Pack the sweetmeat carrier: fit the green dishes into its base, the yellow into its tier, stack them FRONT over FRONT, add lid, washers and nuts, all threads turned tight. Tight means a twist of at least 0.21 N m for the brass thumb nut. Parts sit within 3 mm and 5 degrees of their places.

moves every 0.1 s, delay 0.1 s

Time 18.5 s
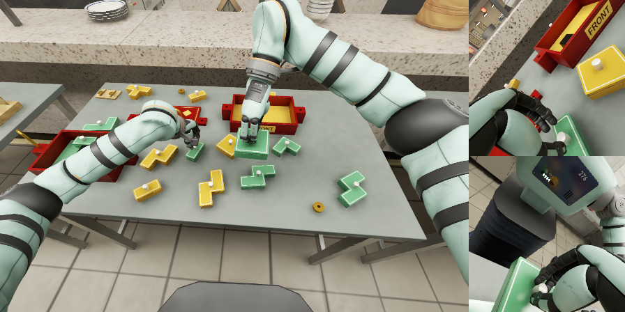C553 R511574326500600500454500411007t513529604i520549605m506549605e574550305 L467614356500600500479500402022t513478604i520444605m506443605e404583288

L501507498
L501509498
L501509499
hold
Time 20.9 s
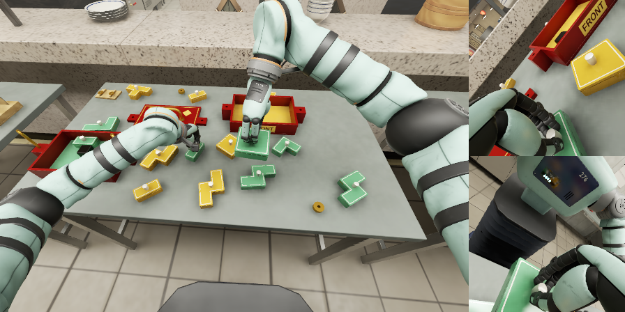C553 R512574326500600499455499411007t514529604i521549606m506549605e575549305 L467617355500600500476500403007t512473604i520453605m505452605e404585287

R535490495501491500500 L520481481500519500500
R538489494500490500500 L527479476500525500500t501494498
R536489494500491500500i499497499 L531477472500530500500m500503499
R529491496500493499500e516487493 L533476469500534500500i499504499
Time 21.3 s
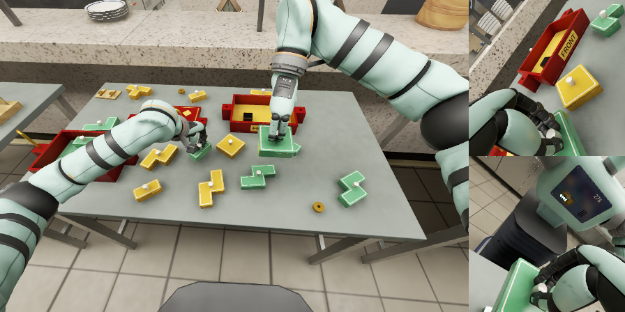C553 R526570324500600500466500406007t514529604i521549606m506549605e585543302 L475609348500600501452501412007t512472604i520453605m505452605e403581288

R519494497500495499500 L534475468499535500500
R509496498 L535475468499535500500
R503497498499499500500 L535476468499535499500
L534476469499535499500
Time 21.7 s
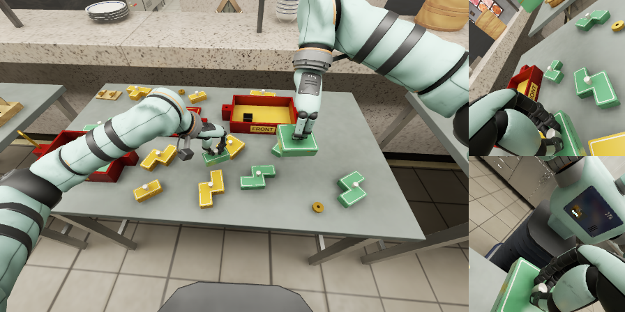C553 R535569324500600501474501404007t514529604i521549606m506549605e591540300 L490600335499600501415500448007t512472604i520454606m505452605e406576294

L532476470500533500500e526492518
L528479474500528500500
L523483478499524500500
L517486484499517499500
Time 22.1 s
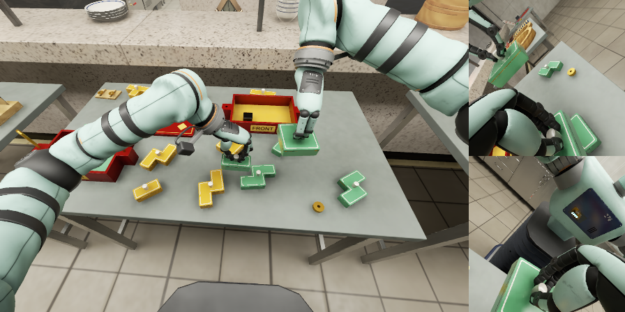C554 R535568323500600500474500403007t514529604i521549606m506549605e590539300 L503590322500600501400500494007t512472604i520454606m505452605e416571301

L511491489500511499500
L505495494500506500500
hold
hold
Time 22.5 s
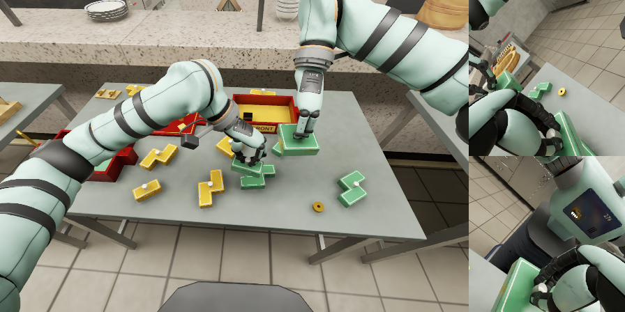C553 R535568323500600500474500403007t514529604i521549606m506549605e590539300 L509586318500600500401500513007t512472604i520454606m505452605e421569304

hold
hold
R499499498 L500498498
hold
hold
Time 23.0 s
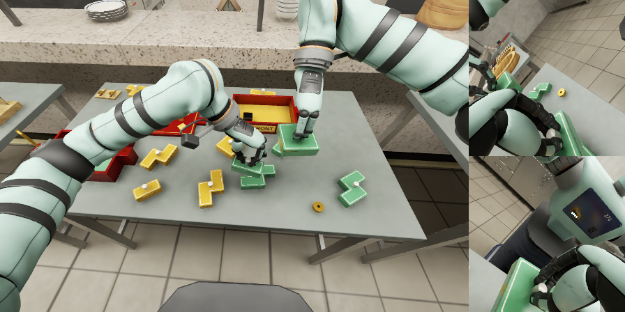C554 R535568323500600500474500403007t514529604i521549606m506549605e590539300 L509586317500600500401500513007t512472604i520454606m505452605e422569304

hold
B501502501
B502509503
R498498499 B505519507
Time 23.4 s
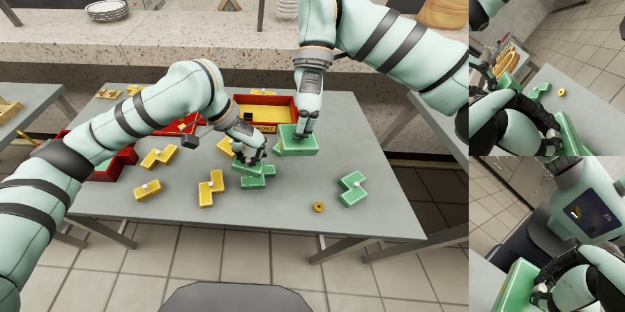C553 R535568323500600500474500403007t514529604i521549606m506549605e590539300 L509586318500600500401500513007t512472604i520454606m505452605e421569304

Lt500494499 B508529511
B510538514
B512547517
B513553519
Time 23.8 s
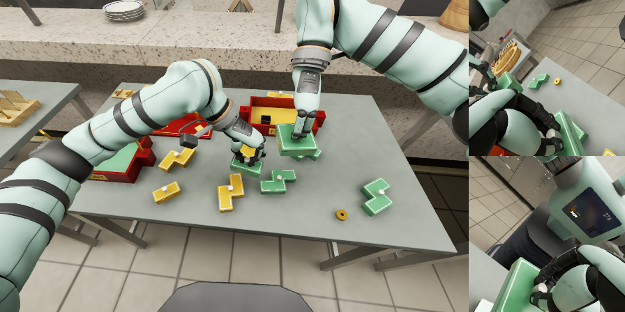C553 R534568324500600500474500403007t514529604i521549606m506549605e589539300 L508586318500600500401500513007t512472604i520454606m505452605e420569304

B514558521
B515561523
B516563524
B516564524
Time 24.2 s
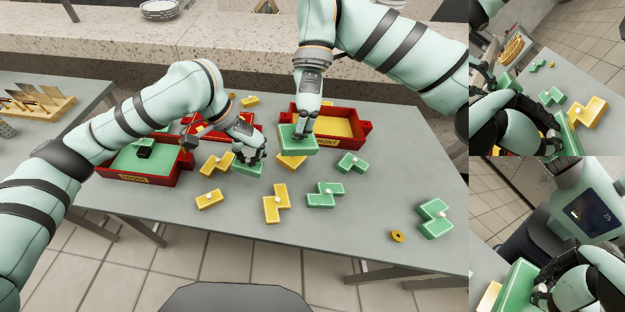C553 R535568323500600500474500403007t514529604i521549606m506549605e594539298 L509586317500600500401500513007t512472604i520454606m505452605e425569303

B515563523
B515560522
R500498497501500500500 B514555520
B512549518
